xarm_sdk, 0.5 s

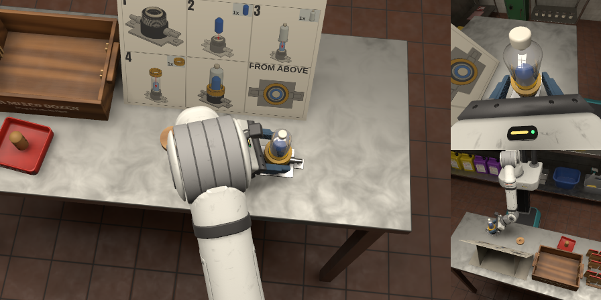R 593 -53 53, 17 -77 -61, -97 -23 2, 68. Camera 139 58 1192, 37 0 -93, 2 -100 0
arm.set_servo_cartesian([593.0, -52.6, 53.4, 178.4, -52.1, -75.3])
arm.set_gripper_position(522)

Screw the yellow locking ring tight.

arm.set_servo_cartesian([594.3, -52.6, 53.8, 178.5, -51.9, -32.1])
